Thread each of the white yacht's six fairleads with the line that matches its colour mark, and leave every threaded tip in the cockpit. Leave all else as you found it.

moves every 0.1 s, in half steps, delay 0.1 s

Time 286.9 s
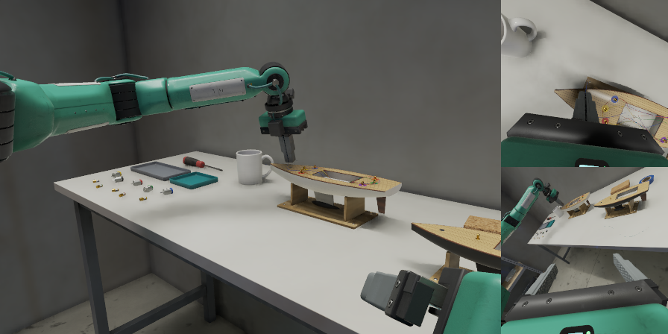C514 R533546311500544590588542480110e466578230 L525562502519597516576496435001e421517488

L514494500517594514500
L513496499517596517500
L510496496517594517500
L509496492514594517500
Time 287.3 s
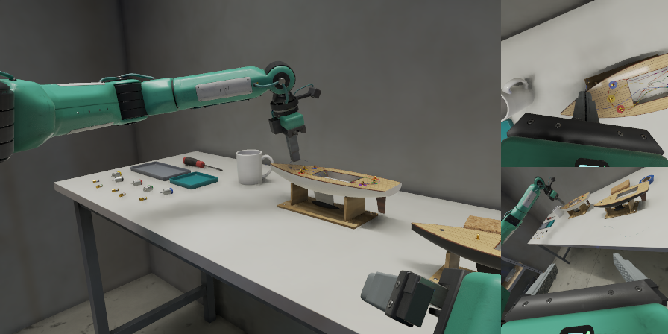C514 R533546311500544590588542480110e466578229 L529561502518597516515513402001e425517487

L506498492513592518500
L504500490511588517500
L504502490510574513500
L504502493507552510500
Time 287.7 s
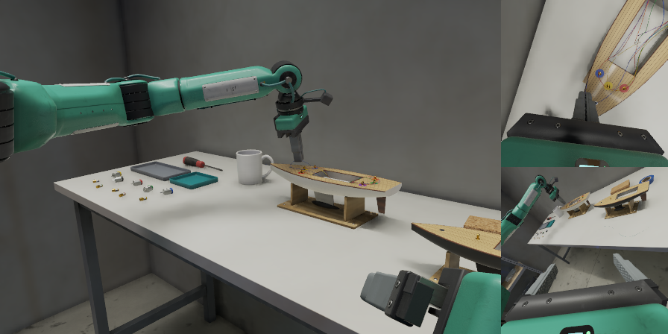C514 R533546311500544590588542480110e466578229 L531562501515598514448520417001e429517486

L501500496503528506500
L500498497501510501500
hold
hold
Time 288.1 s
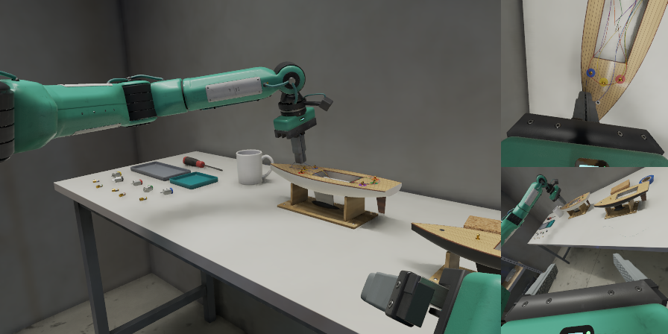C514 R533546311500544590588542480110e466578229 L532562500514598513428519434001e430518485

hold
hold
L500492497500504500500
L503486497500508500500
L504486496500516500500
